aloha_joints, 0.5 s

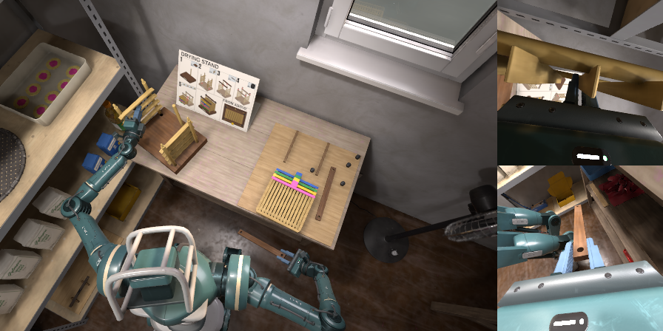R joints 68 114 -126 108 -16 51 50, 177 -393 433, 34 76 -56, 87 -48 -12, 26. L joints 77 51 -78 84 -6 -31 -2, 731 309 725, 100 -2 -1, 1 0 100, 7. Torso joints 293. Base. Camera 77 -244 1850, 35 3 -93, 9 -100 0
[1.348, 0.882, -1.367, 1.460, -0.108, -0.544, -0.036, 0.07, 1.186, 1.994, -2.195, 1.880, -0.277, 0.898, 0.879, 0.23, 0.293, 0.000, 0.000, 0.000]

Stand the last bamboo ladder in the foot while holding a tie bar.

[1.294, 0.862, -1.334, 1.429, -0.194, -0.523, 0.012, 0.00, 1.187, 1.994, -2.197, 1.878, -0.275, 0.901, 0.876, 0.00, 0.293, 0.000, 0.000, 0.000]
